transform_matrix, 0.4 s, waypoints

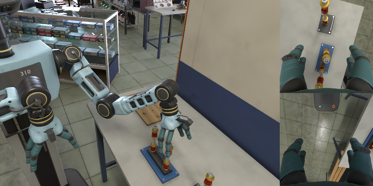R 412 -9 292, 0 0 -100, 0 100 0, 112, tips 19 -66 131, 19 66 131, -19 66 131, -19 -66 131. L 597 376 209, 34 0 -94, 0 -100 0, 112, tips 19 64 131, 19 -65 131, -19 -65 132, -19 65 131. Base. Camera 883 -94 802, -60 57 -57, 67 74 3
right matrix: -1.000 0.000 -0.002 0.412 0.000 1.000 -0.001 -0.009 0.002 -0.001 -1.000 0.292; gripper: 0.112; thumb: 0.019 -0.066 0.131; index: 0.019 0.066 0.131; middle: -0.019 0.066 0.131; ring: -0.019 -0.066 0.131
left matrix: 0.942 0.004 0.336 0.597 0.003 -1.000 0.004 0.376 0.336 -0.003 -0.942 0.209; gripper: 0.112; thumb: 0.019 0.064 0.131; index: 0.019 -0.065 0.131; middle: -0.019 -0.065 0.132; ring: -0.019 0.065 0.131
base: 0.000 0.000 0.000

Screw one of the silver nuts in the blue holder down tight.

right matrix: -1.000 0.001 -0.002 0.412 0.001 1.000 -0.001 -0.009 0.002 -0.001 -1.000 0.292
left matrix: 0.941 0.004 0.339 0.597 0.002 -1.000 0.008 0.376 0.339 -0.007 -0.941 0.211; gripper: 0.078; thumb: 0.019 0.045 0.131; index: 0.019 -0.045 0.131; middle: -0.019 -0.046 0.131; ring: -0.019 0.047 0.131
